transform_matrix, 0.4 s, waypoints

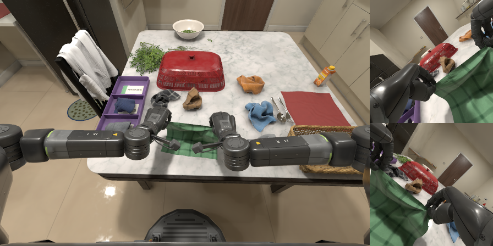R 452 -116 117, 45 1 -89, 89 3 45, 0, tips 15 47 121, 25 54 125, 5 56 124, -13 51 122, -28 53 109. L 474 74 116, 43 -11 -89, -87 22 -45, 0, tips 17 -45 122, 22 -58 125, 5 -57 124, -13 -53 121, -28 -55 109. Base. Head 0 52. Camera 78 0 641, 60 0 -80, 0 -100 0
right matrix: -0.034 0.893 0.448 0.452 0.999 0.033 0.010 -0.116 -0.006 0.448 -0.894 0.117; gripper: 0.000; thumb: 0.015 0.047 0.121; index: 0.025 0.054 0.125; middle: 0.005 0.056 0.124; ring: -0.013 0.051 0.122; little: -0.028 0.053 0.109
left matrix: -0.245 -0.867 0.433 0.474 -0.969 0.221 -0.107 0.074 -0.003 -0.446 -0.895 0.116; gripper: 0.000; thumb: 0.017 -0.045 0.122; index: 0.022 -0.058 0.125; middle: 0.005 -0.057 0.124; ring: -0.013 -0.053 0.121; little: -0.028 -0.055 0.109
base: 0.000 0.000 0.000
head: 0.001 0.906

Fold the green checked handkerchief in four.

right matrix: -0.035 0.924 0.381 0.469 0.999 0.033 0.011 -0.118 -0.003 0.381 -0.924 0.130; thumb: 0.018 0.067 0.110; index: 0.020 0.039 0.118; middle: 0.005 0.050 0.121; ring: -0.013 0.052 0.122; little: -0.028 0.054 0.109
left matrix: -0.245 -0.897 0.369 0.491 -0.970 0.226 -0.094 0.072 0.001 -0.380 -0.925 0.129; thumb: 0.019 -0.067 0.110; index: 0.020 -0.041 0.118; middle: 0.004 -0.052 0.122; ring: -0.013 -0.054 0.121; little: -0.028 -0.056 0.109
base: 0.001 0.000 0.000
head: -0.001 0.904
